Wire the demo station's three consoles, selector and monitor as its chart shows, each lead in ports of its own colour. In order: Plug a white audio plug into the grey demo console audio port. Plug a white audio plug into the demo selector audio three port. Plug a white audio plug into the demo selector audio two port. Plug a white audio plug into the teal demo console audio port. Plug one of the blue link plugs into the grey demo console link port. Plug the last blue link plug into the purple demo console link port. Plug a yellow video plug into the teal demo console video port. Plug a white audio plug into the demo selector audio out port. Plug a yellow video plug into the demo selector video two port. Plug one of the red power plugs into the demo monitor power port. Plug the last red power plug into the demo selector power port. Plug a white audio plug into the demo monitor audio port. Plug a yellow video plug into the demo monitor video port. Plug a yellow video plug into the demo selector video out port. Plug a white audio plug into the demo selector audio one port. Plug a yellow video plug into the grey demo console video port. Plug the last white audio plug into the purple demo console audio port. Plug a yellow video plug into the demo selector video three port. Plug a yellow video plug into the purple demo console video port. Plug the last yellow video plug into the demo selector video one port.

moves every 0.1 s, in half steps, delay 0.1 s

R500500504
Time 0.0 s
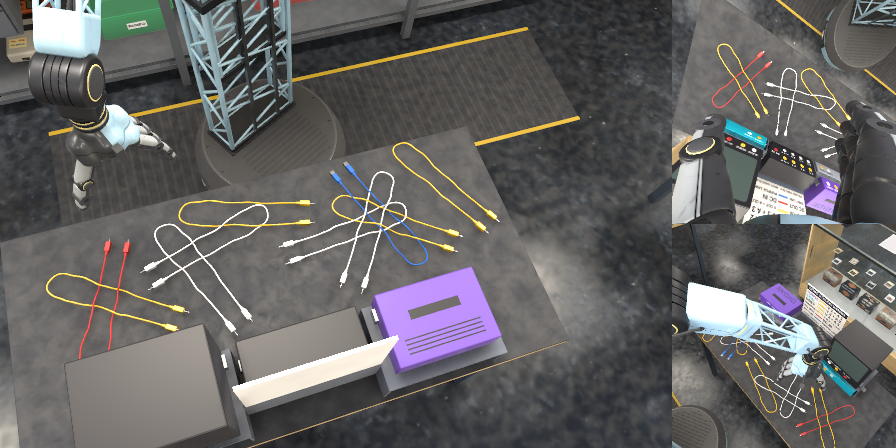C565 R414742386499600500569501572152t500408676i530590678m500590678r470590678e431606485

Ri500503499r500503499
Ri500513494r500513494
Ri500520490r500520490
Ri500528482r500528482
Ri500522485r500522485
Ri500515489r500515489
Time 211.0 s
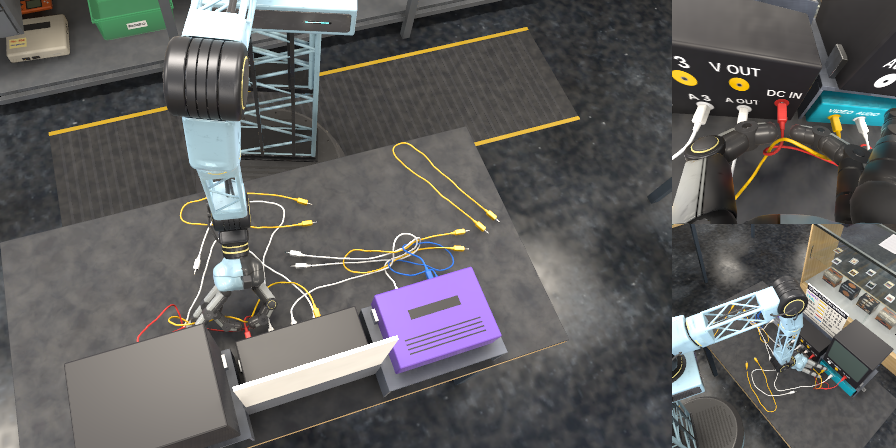C565 R469827330511558419405483475014t500480658i530625656m500517660r470625657e467671389

R501500502499500498500t500502500m500498500
R500502500t500505500m500495500
hold
R500500500501500502500t500505500m500495500
R503498498504500502500t500504500m500495500
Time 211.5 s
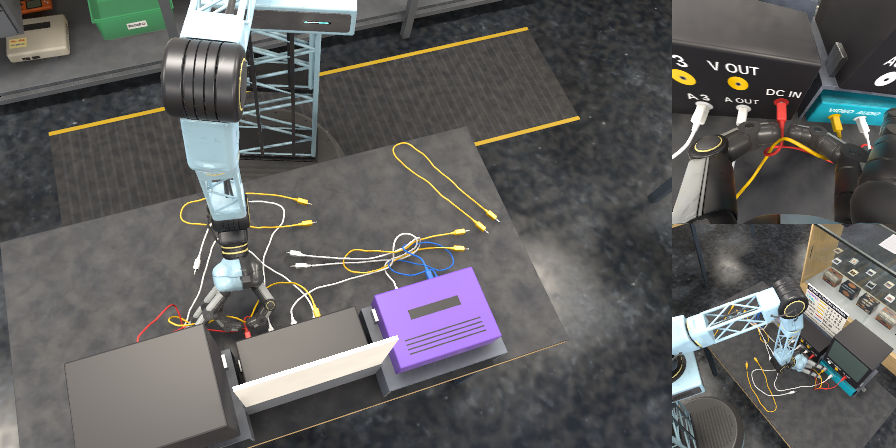C565 R469827330511558419404484475006t500484658i530625657m500513660r470624657e466671389

R503498494505500501500t500504500m500495500
R505500488t500499500m500495500
R504502484t500501499m500497498
R506500478t500503498i500496504m500495497r500497503
R504496479i500493506m500495497r500495504
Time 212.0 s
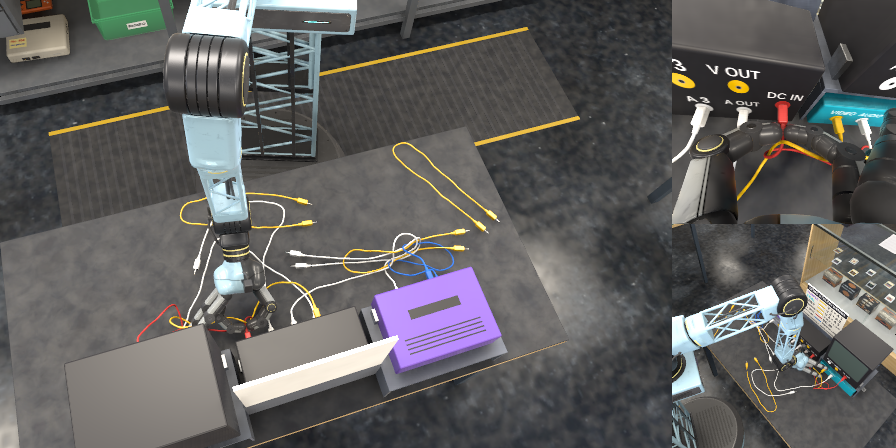C565 R470827329511560421405484475000t500486657i530625657m500510660r470624657e467670389

R503496482i500493506m500493497r500494505
R503500485t500504500i500495504m500492497r500495504
R499500491i500494504m500491496r500493506
R497500499t500505499i500494505r500492506
R497500502i500493505m500490495
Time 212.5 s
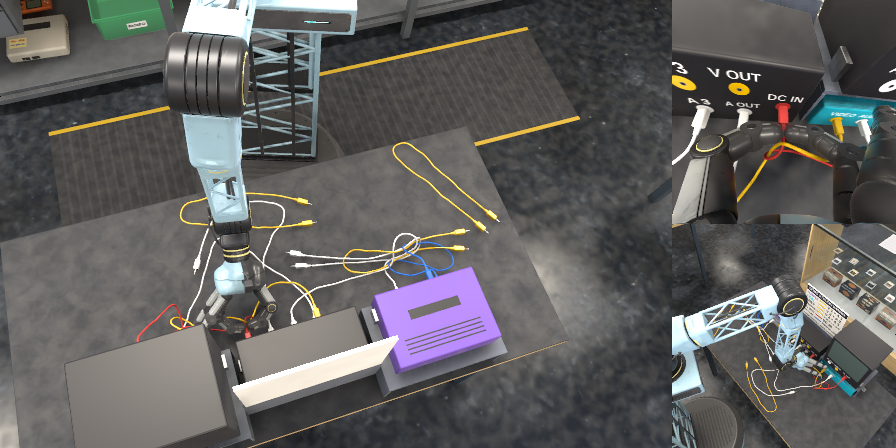C565 R470827329511560421405484475000t500486657i530615665m500510660r470616664e467669389

R496500505t500506498i500493504m500490495r500498502
Rt500507497i500497502m500489494r500497502
Ri500496503m500489493r500496503
Rt500508496i500493504m500488493r500496502
Rt500509495i500495503m500487492r500497502
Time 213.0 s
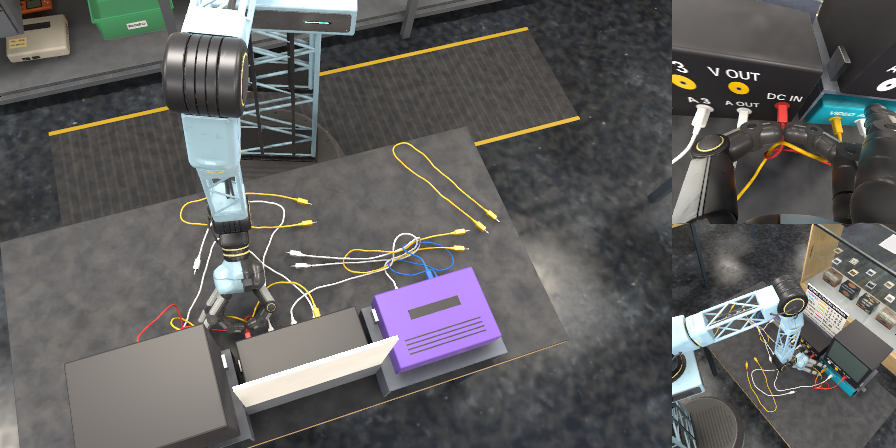C565 R470827329511560421405484475000t500486658i530609670m500509660r470609669e467669389

hold
Ri500499500r500497502
Rt500503497i500505497m500494495r500502498
Rt500493500i500515490m500507498r500511492
R498500504t500488500i500520485m500515500r500513490
R500496507t500487501i500514489m500517502r500514489
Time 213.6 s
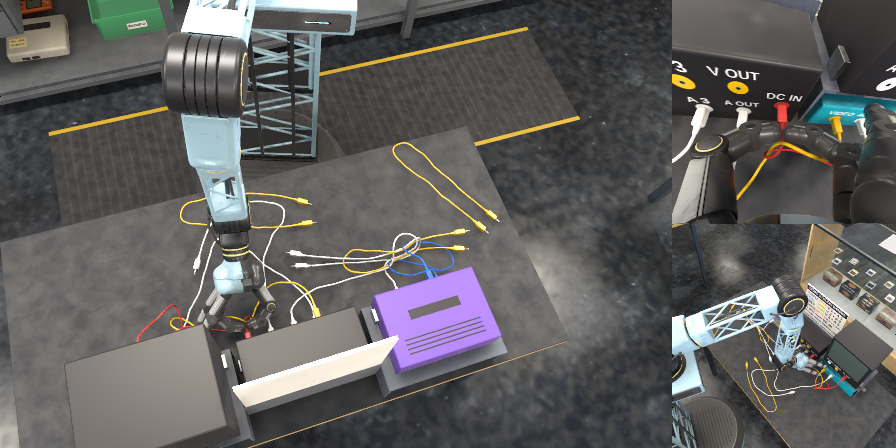C565 R470827329510560421405484475003t500484657i530613667m500511658r470613667e467669389

R498486517i500509493m500511502r500510492
R496476533500502500500t500496500e503480505
R489468553500506500500e507474508
R483470575500510500500e504476507
R468480595500516500500e495488503
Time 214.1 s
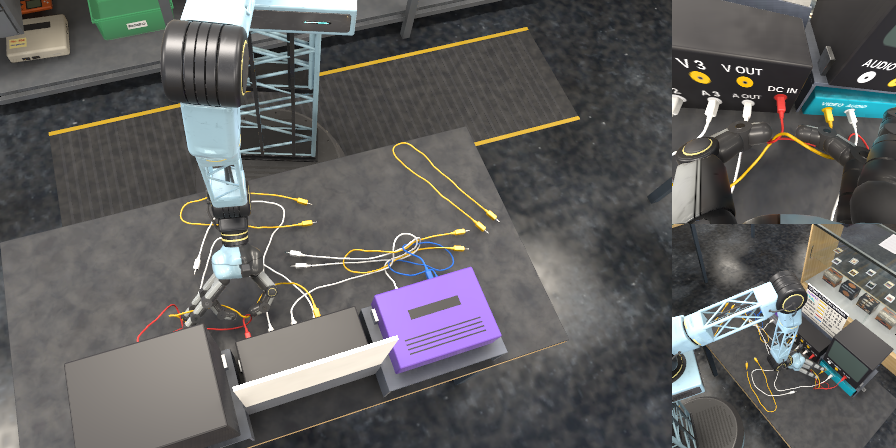C565 R468821338508560421404484478028t500473658i530625657m500525660r470625657e467664391

R452496609502522499500e483508498
R435512607502526499500e473528493
R422522601502528499500e462542490
R416528598502528499500e455550490
R415528596502526499500r500506494
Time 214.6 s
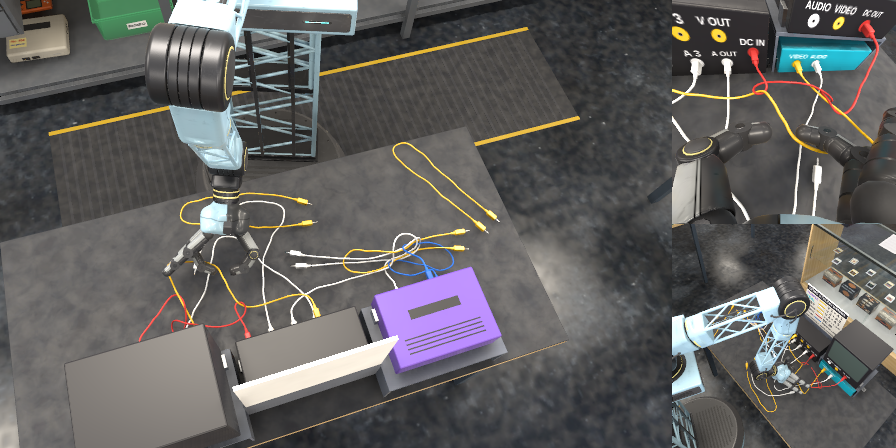C565 R452822364492562422401485498028t500473658i530625657m500525660r470622660e462666390

R425526586500522500500r500502498
R439530566500516500500
R461538532500510500500r500504497
R479540503
R493528495r500502498
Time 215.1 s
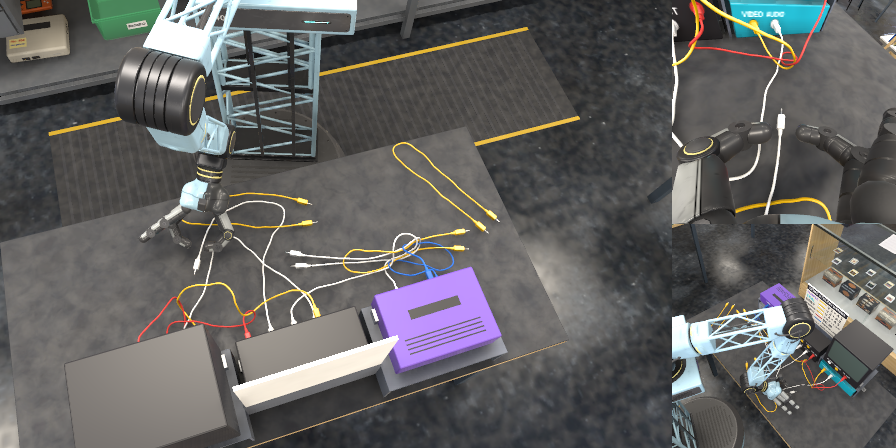C565 R436830380481562424402486513028t500473658i530625657m500525660r470624658e448680389

R497510499
hold
hold
R497516483500502500500t500502500m500498500e512508497
R495530468t500505500m500495500
